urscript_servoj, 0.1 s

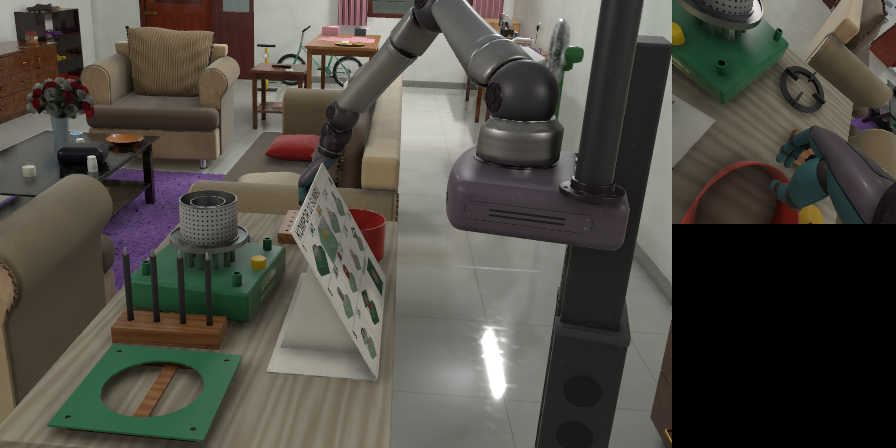R joints 54 70 22 72 -12 30 -48, 515 -340 108, -33 -5 -94, 93 16 -33, 25, tips 15 27 125, 23 66 125, 6 67 125, -10 40 66, -22 39 59. Torso joints 859. Base. Camera -3 1185 666, 28 -89 -35, -95 -31 3
servoj([0.9389, 1.2220, 0.3837, 1.2510, -0.2020, 0.5282, -0.8320])
rq_move(189)
set_thumb([0.015, 0.027, 0.125])
set_index([0.023, 0.066, 0.125])
set_middle([0.006, 0.067, 0.125])
set_ring([-0.010, 0.040, 0.066])
set_little([-0.022, 0.039, 0.059])
set_torso([0.859])
set_base([0.000, 0.000, 0.0000])

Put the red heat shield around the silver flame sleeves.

servoj([0.9334, 1.2353, 0.3811, 1.2436, -0.2029, 0.5215, -0.8305])
rq_move(207)
set_thumb([0.015, 0.033, 0.124])
set_index([0.023, 0.061, 0.125])
set_middle([0.007, 0.063, 0.125])
set_little([-0.021, 0.039, 0.060])
